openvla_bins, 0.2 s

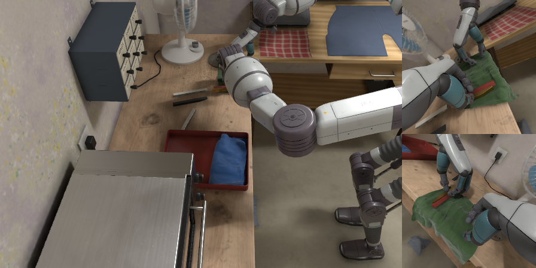R 186 -317 1652, 7 76 65, -97 21 -15, 24, tips 21 36 153, 30 80 155, 6 81 154. L 125 -219 1552, 5 68 73, 15 72 -68, 6, tips 22 -46 151, 30 -69 152, 6 -76 153. Base. Camera 1855, -4 -67 -74

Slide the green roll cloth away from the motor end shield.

128 128 128 128 128 128 51 128 128 128 128 128 128 128 127 128 128 128 128 128 128 128 8 128 132 129 128 126 129 128 128 128 128 128 128
